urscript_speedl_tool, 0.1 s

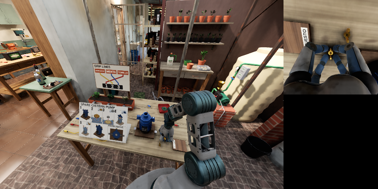R 195 765 441, 0 100 0, -64 0 77, 27, tips 0 -23 157, 23 0 157, 0 23 157, -23 0 157. Base. Camera 782, 0 58 81, 100 0 0

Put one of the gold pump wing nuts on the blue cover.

speedl(in_tool([0.000, 0.000, 0.000, 0.00, 0.00, 0.00]), a=5)
rq_move(223)
set_thumb([0.000, 0.016, 0.000])
set_index([-0.019, 0.000, 0.000])
set_middle([0.000, -0.015, 0.000])
set_ring([0.015, 0.000, 0.000])
set_base([0.000, 0.000, 0.00])
